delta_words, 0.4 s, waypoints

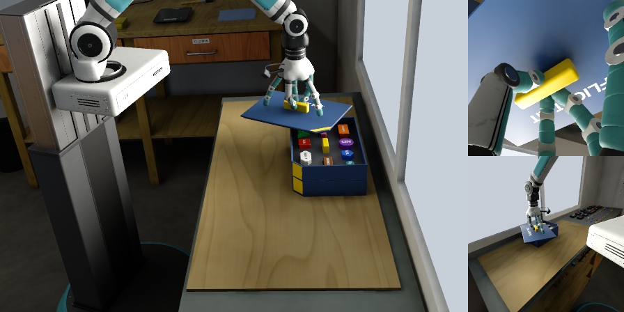R 132 739 1516, 0 100 0, 54 0 84, 13, tips 0 -16 146, 89 -29 145, 7 12 146, -7 12 146, -89 -29 145. Base. Camera 1708, -4 52 86, 100 8 0

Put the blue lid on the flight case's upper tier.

R right 41 near 75 cw 35 close 13t500527480i500500499m491478484r509476483l500500500
